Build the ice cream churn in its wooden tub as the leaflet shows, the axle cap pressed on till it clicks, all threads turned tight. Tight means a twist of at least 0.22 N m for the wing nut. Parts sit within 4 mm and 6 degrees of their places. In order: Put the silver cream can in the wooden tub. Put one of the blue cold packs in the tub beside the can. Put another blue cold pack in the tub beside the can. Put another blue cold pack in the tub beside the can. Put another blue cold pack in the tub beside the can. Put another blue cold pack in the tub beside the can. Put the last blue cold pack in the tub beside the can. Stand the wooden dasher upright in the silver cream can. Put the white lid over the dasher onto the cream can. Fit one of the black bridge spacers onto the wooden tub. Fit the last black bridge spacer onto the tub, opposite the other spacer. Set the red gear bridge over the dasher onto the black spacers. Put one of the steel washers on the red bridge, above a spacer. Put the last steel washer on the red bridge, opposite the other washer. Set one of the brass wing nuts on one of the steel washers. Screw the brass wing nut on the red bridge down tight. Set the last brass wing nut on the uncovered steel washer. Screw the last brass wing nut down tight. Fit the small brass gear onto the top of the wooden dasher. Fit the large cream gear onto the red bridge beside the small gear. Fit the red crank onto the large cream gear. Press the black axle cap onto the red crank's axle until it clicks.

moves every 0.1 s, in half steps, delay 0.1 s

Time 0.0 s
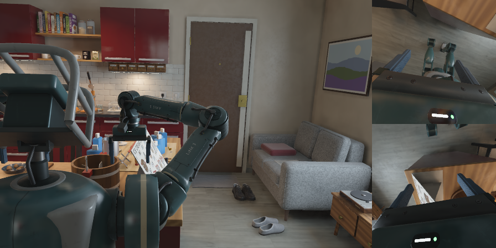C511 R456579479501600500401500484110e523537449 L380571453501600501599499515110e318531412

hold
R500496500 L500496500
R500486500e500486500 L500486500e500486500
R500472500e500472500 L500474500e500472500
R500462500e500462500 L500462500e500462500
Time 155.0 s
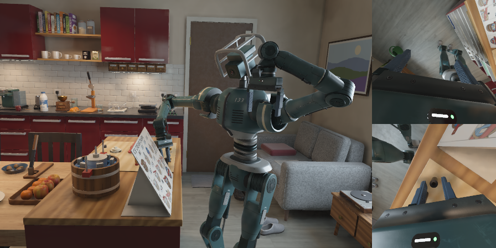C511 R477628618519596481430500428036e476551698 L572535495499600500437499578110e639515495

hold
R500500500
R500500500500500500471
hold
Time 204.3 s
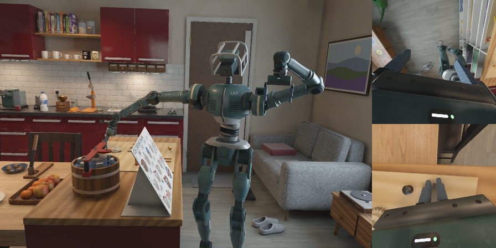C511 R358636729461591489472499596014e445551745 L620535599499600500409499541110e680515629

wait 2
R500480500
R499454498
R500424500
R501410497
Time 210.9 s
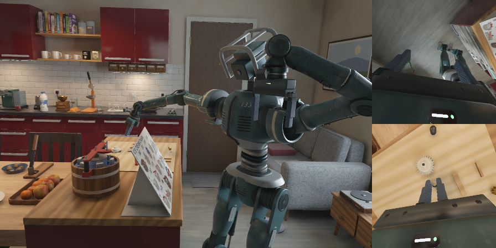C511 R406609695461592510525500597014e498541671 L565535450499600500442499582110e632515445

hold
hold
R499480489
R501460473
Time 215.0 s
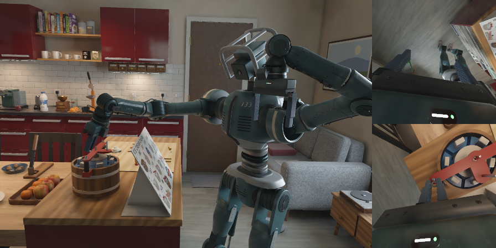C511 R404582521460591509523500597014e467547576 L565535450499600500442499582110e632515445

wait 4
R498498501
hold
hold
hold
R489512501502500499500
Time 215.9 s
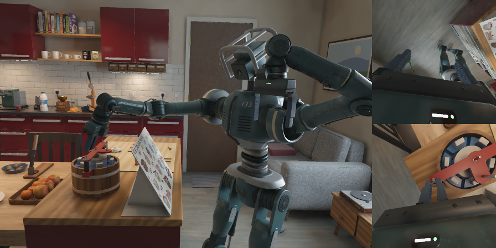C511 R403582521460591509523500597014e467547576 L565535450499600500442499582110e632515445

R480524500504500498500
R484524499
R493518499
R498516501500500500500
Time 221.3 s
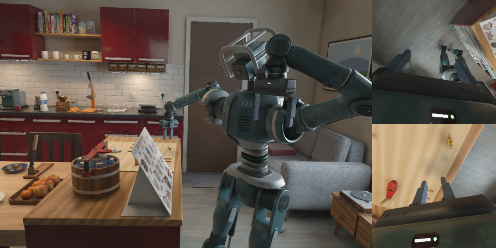C511 R477613686498600500583502555034e546528681 L565535450499600500442499582110e632515445

R524570557500508496500e492528506
R517564536
R508550518502502499500
R503532505
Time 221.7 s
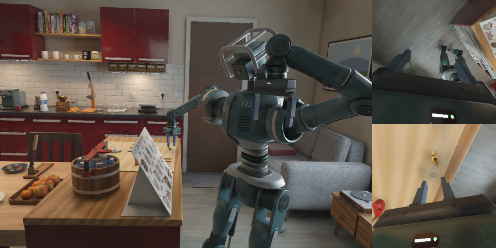C511 R482628697500600500586500551034e545534682 L565535450499600500442499582110e632515445

R501514502
hold
R500500500
hold
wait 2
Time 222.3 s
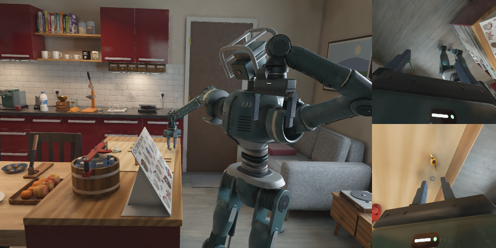C511 R482631697500600500586500551034e543535682 L565535450499600500442499582110e632515445

hold
R496514497
R494528496
R496528497498500501500
R499520498
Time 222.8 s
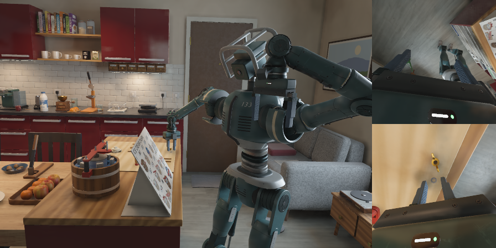C511 R481635696500600500586500551034e541537683 L565535450499600500442499582110e632515445

R500514500
R500510500
hold
hold
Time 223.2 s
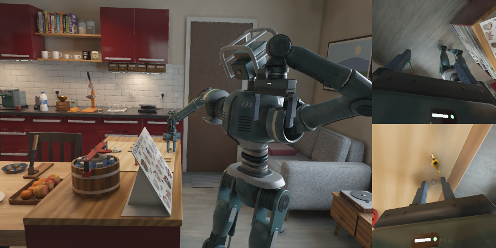C511 R481637696500600500586500551034e540538683 L565535450499600500442499582110e632515445

R500504500500500500486
R500502500500500500466
hold
hold
hold
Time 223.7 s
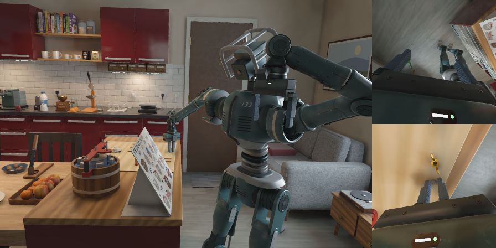C511 R481637696500600500586500551015e540538683 L565535450499600500442499582110e632515445

hold
hold
R496478497e511496499
R491454491e519484498
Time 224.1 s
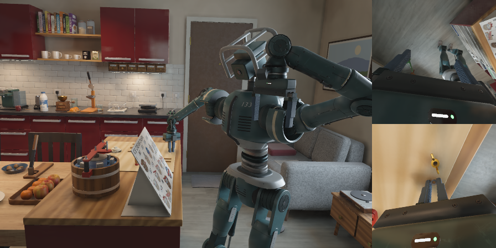C511 R481636696500600500586500551014e540538683 L565535450499600500442499582110e632515445

R480438472e505476497
R465434448e492474497
R452440430e477482498
R446450423
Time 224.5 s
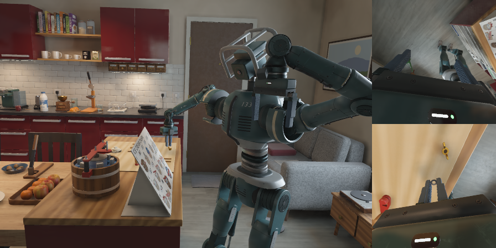C511 R474621686500600500586500551014e540532682 L565535450499600500442499582110e632515445

R445458420
R441462417
R441462417e450508497
R442464419497500499500
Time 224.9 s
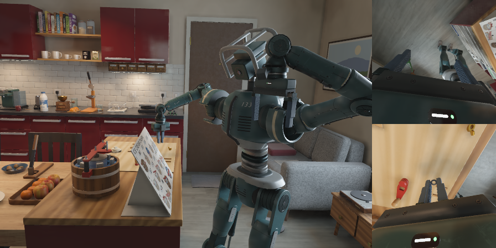C511 R463614671500600501586499551014e533531681 L565535450499600500442499582110e632515445

R441464417
R441464417
R441462417500498500500
R441464417
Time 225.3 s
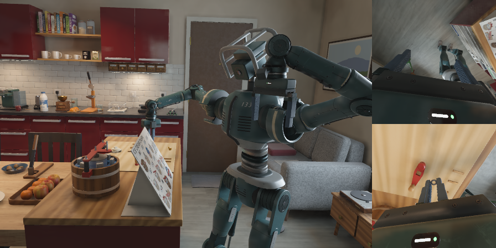C511 R450605653501600500586500551014e520533680 L565535450499600500442499582110e632515445

R444464418
R444464418
R442464419
R441464417
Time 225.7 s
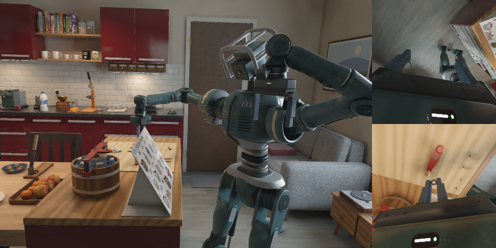C511 R436596633501600500586499552014e499540672 L565535450499600500442499582110e632515445

R441462417
R442462419
R442464419e426522431
R441464417499498503500e431512424
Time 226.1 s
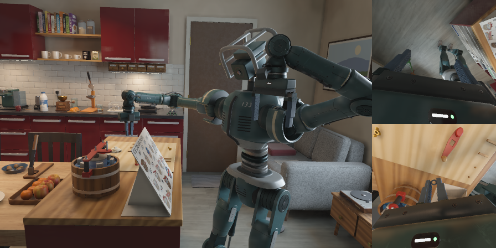C511 R425589617501600500586499552014e486546662 L565535450499600500442499582110e632515445

R441462417e438506419
R444464418e441498411
R441468417
R441476417
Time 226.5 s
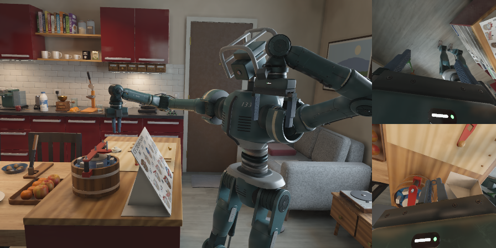C511 R410580597501600499585500552014e469547638 L565535450499600500442499582110e632515445

R450492426
R459508442
R473518466501498502500
R487522486
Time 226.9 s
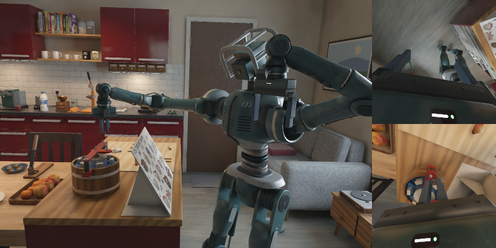C511 R402580585501600499585500552014e464545623 L565535450499600500442499582110e632515445

hold
R500506500
hold
hold
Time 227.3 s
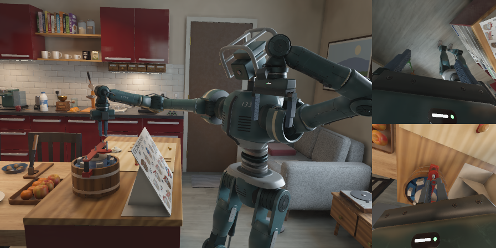C511 R401582584500600500585500553014e463546621 L565535450499600500442499582110e632515445

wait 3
R498516501501500497500
R496528502500500496500
R496528502
R498520501
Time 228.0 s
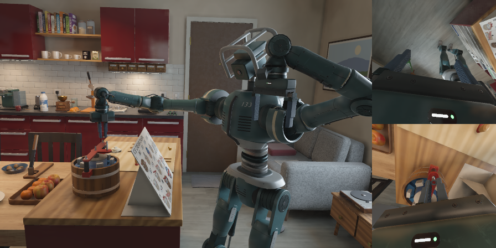C511 R401585584502600500585498553014e463547620 L565535450499600500442499582110e632515445

R500514500
R500512500
R500512500
R500512500
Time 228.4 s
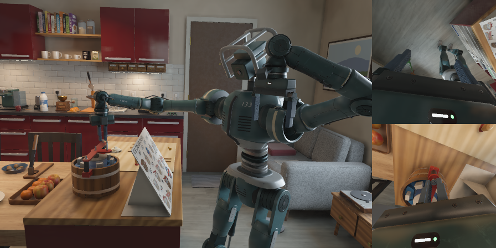C511 R400589584502600500585498553014e463549621 L565535450499600500442499582110e632515445

R500510500
R500510500
hold
hold
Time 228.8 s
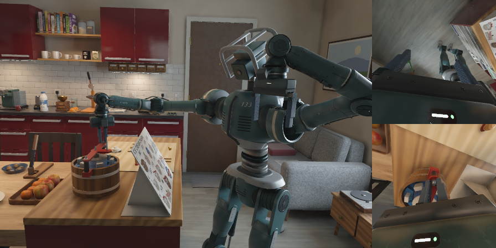C511 R400591584502600500585499553014e463549621 L565535450499600500442499582110e632515445

R500502500500500500510
hold
hold
hold
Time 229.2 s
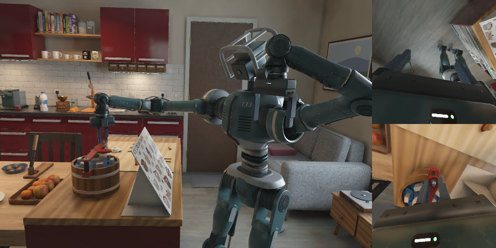C511 R400591584502600500585499553024e463549621 L565535450499600500442499582110e632515445

hold
hold
R500478500
R506456508
R524456537
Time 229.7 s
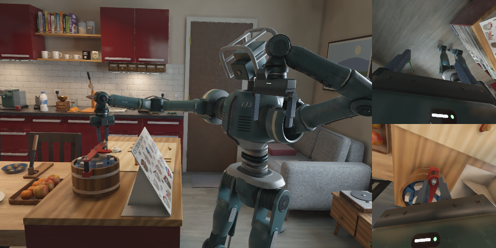C511 R400588584502600500585499553024e463549621 L565535450499600500442499582110e632515445

R544472570500500500510
R553494590500498500500
R557512593
R558524590499498498500
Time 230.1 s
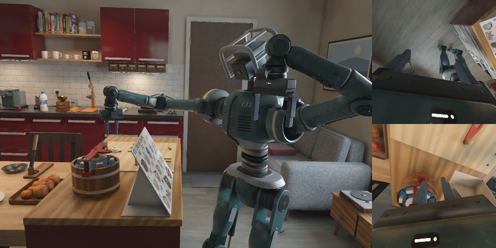C511 R410584599501600500584499554034e468548637 L565535450499600500442499582110e632515445

R558528590499498498500
R558530592499498498500
R558530592500498500500
R556530591500496500500
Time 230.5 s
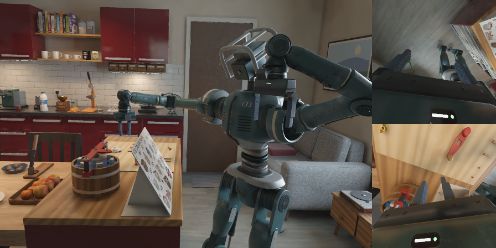C511 R424591622501600500583500555034e486546662 L565535450499600500442499582110e632515445

R556528591
R557528593
R558530590500498500500e579472547
R558530590
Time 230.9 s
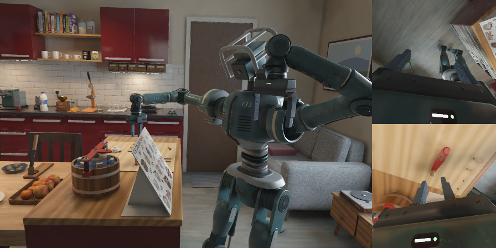C511 R437597641501600500582500557034e504539674 L565535450499600500442499582110e632515445

R555528589500498500500
R556528591
R556528591500498500500
R556528591500496500500e564484514
